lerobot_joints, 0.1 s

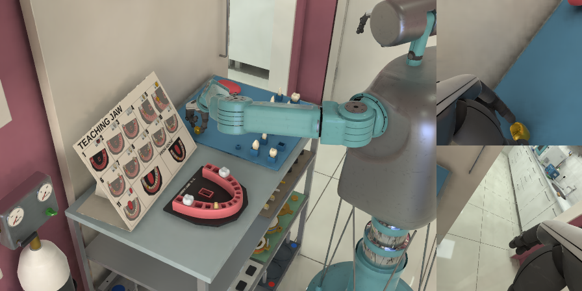R joints 68 74 -28 137 73 -104 61, 400 -330 272, 0 0 -100, 98 -20 0, 96, tips 15 -12 123, 21 106 124, 4 106 125. L joints 94 39 -109 76 59 -44 59, 646 270 34, 0 0 -100, -100 -6 0, 17, tips 16 -24 124, 15 -68 126, 6 -43 74. Torso joints 304. Base. Camera -495 1203 1133, 58 -52 -63, -67 -75 1
{"right_j1.pos": 67.5, "right_j2.pos": 74.0, "right_j3.pos": -28.2, "right_j4.pos": 136.5, "right_j5.pos": 73.1, "right_j6.pos": -103.6, "right_j7.pos": 61.0, "right_grip.pos": 100, "right_thumb_x.pos": 15.0, "right_thumb_y.pos": -12.0, "right_thumb_z.pos": 123.1, "right_index_x.pos": 21.2, "right_index_y.pos": 105.6, "right_index_z.pos": 124.3, "right_middle_x.pos": 4.1, "right_middle_y.pos": 106.3, "right_middle_z.pos": 125.3, "left_j1.pos": 93.8, "left_j2.pos": 39.4, "left_j3.pos": -108.8, "left_j4.pos": 76.1, "left_j5.pos": 58.8, "left_j6.pos": -44.2, "left_j7.pos": 59.2, "left_grip.pos": 17, "left_thumb_x.pos": 15.6, "left_thumb_y.pos": -24.1, "left_thumb_z.pos": 124.3, "left_index_x.pos": 15.4, "left_index_y.pos": -67.8, "left_index_z.pos": 125.6, "left_middle_x.pos": 6.3, "left_middle_y.pos": -43.4, "left_middle_z.pos": 74.0, "t1.pos": 304.4, "forward.pos": 0.0, "left.pos": 0.0, "turn_left.pos": 0.0}

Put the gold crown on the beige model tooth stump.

{"right_j1.pos": 67.5, "right_j2.pos": 74.0, "right_j3.pos": -28.2, "right_j4.pos": 136.5, "right_j5.pos": 73.1, "right_j6.pos": -103.5, "right_j7.pos": 61.0, "right_grip.pos": 100, "right_thumb_x.pos": 15.0, "right_thumb_y.pos": -12.0, "right_thumb_z.pos": 123.1, "right_index_x.pos": 21.2, "right_index_y.pos": 105.6, "right_index_z.pos": 124.3, "right_middle_x.pos": 4.0, "right_middle_y.pos": 106.3, "right_middle_z.pos": 125.3, "left_j1.pos": 92.7, "left_j2.pos": 39.3, "left_j3.pos": -108.7, "left_j4.pos": 75.6, "left_j5.pos": 57.7, "left_j6.pos": -43.1, "left_j7.pos": 60.0, "left_grip.pos": 10, "left_thumb_x.pos": 15.1, "left_thumb_y.pos": -28.2, "left_thumb_z.pos": 124.3, "left_index_x.pos": 15.4, "left_index_y.pos": -61.7, "left_index_z.pos": 125.7, "left_middle_x.pos": 6.2, "left_middle_y.pos": -43.0, "left_middle_z.pos": 73.4, "t1.pos": 304.4, "forward.pos": 0.0, "left.pos": -0.1, "turn_left.pos": 0.0}
